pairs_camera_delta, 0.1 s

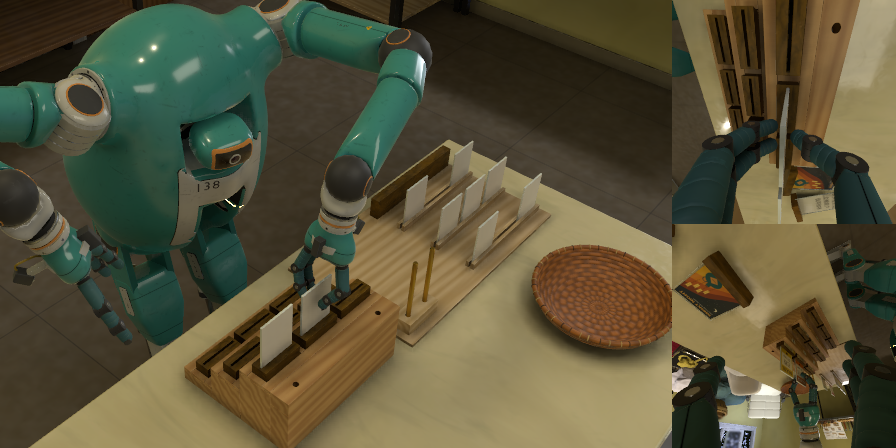R -318 107 1301, 41 60 68, -31 -61 73, 126, tips 0 -75 146, 12 74 147, -12 74 147. L -32 121 1508, -22 82 54, 75 49 -44, 13, tips 0 16 146, 12 -15 146, -12 -15 146. Base. Camera 2025, 5 -77 -64

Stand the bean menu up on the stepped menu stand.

R: position x=+0 y=+0 z=+0 thumb thumb_x=+0 thumb_y=+0 thumb_z=+0 index index_x=+0 index_y=+0 index_z=+0 middle middle_x=+0 middle_y=+0 middle_z=+0 | L: position x=+1 y=-18 z=-15 grip=+1 thumb thumb_x=+0 thumb_y=+1 thumb_z=-1 index index_x=+0 index_y=+0 index_z=+0 middle middle_x=+0 middle_y=+0 middle_z=+0
